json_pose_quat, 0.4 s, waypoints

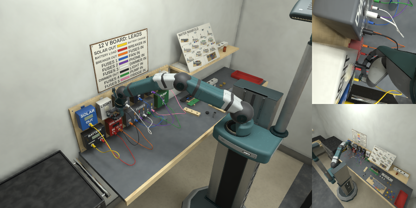R 408 -676 1059, 63 -50 -60, -59 19 -78, 1, tips 15 35 106, 20 58 107, 6 45 62. Base. Camera 1028 306 1951, -60 -56 -57, -68 73 0
{"arm": {"position": [0.408, -0.676, 1.059], "rotation": [0.148, -0.476, 0.756, -0.423], "gripper": 0.001, "thumb": [0.015, 0.035, 0.106], "index": [0.020, 0.058, 0.107], "middle": [0.006, 0.045, 0.062]}, "base": [0.000, 0.000, 0.000]}

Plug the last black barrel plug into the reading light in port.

{"arm": {"position": [0.409, -0.679, 1.060], "rotation": [0.150, -0.477, 0.752, -0.429], "gripper": 0.000, "thumb": [0.016, 0.047, 0.101], "index": [0.021, 0.046, 0.100]}, "base": [0.000, 0.000, -0.001]}
